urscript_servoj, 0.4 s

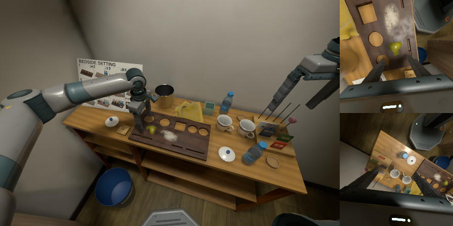R joints -11 118 15 122 -65 78 -144, 431 -444 326, 0 0 -100, 0 100 0, 128. L joints 76 27 -85 99 77 -91 136, 598 95 86, 0 0 -100, -90 43 0, 84. Torso joints 726. Base. Camera 134 -7 650, 67 -5 -74, -7 -100 0
servoj([-0.1878, 2.0575, 0.2705, 2.1306, -1.1316, 1.3678, -2.5137]) # right
rq_move(0) # right
servoj([1.3246, 0.4735, -1.4759, 1.7284, 1.3475, -1.5819, 2.3652]) # left
rq_move(87) # left
set_torso([0.726])
set_base([0.000, 0.000, 0.0000])

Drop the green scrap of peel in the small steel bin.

servoj([1.3067, 0.4649, -1.4840, 1.7224, 1.3301, -1.5702, 2.3697]) # left
rq_move(158) # left
set_base([0.000, 0.000, 0.0002])
